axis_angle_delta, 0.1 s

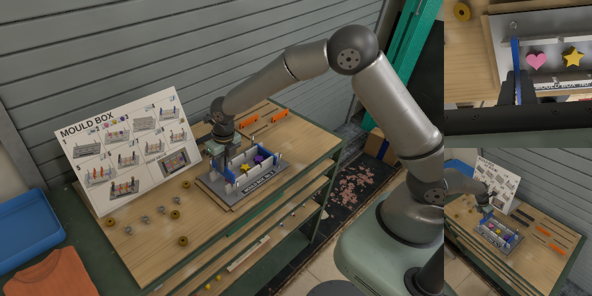R 534 242 118, 0 0 -100, 2 -100 0, 7. Camera -15 710 807, 59 -49 -64, -65 -76 0

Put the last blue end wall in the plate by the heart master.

position: -0.1 -0.1 -0.5; rotation: 0.78 -0.62 -0.11 0.2; gripper: 0.0
